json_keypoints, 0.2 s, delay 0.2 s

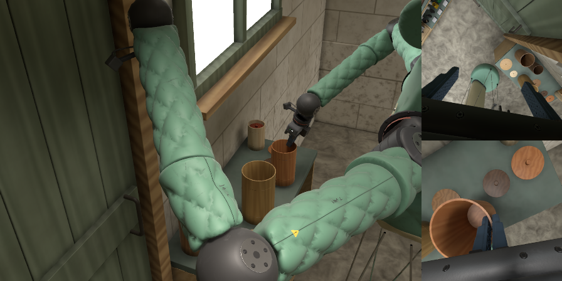R 546 -337 165, 31 -5 -95, -17 -98 0, 5. L 565 458 718, 0 0 -100, 58 -81 0, 110. Camera 23 1156 1220, 43 -71 -55, -87 -49 -4
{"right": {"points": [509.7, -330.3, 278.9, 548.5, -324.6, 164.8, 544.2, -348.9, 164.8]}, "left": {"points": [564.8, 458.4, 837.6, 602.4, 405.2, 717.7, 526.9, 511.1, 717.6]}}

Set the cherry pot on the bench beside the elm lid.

{"right": {"points": [509.6, -329.9, 268.9, 548.0, -326.2, 154.9, 544.6, -345.9, 154.8]}}
